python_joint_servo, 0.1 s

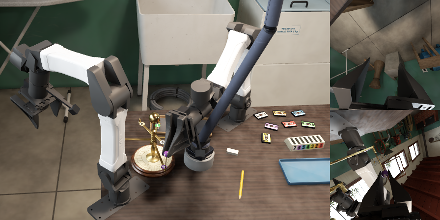R joints 100 3 132 -37 95 12, -17 180 161, -8 99 -14, -98 -6 20, 17. L joints -11 -2 97 67 88 0, 348 350 162, 31 3 -95, -17 99 -2, 75. Camera -591 815 946, 55 -59 -59, -71 -70 4
right.servo_j([1.742, 0.053, 2.301, -0.641, 1.656, 0.213])
right.gripper.move(0.017)
left.servo_j([-0.185, -0.037, 1.691, 1.175, 1.543, -0.009])
left.gripper.move(0.075)

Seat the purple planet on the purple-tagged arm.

right.servo_j([1.742, 0.059, 2.301, -0.643, 1.656, 0.213])
right.gripper.move(0.016)
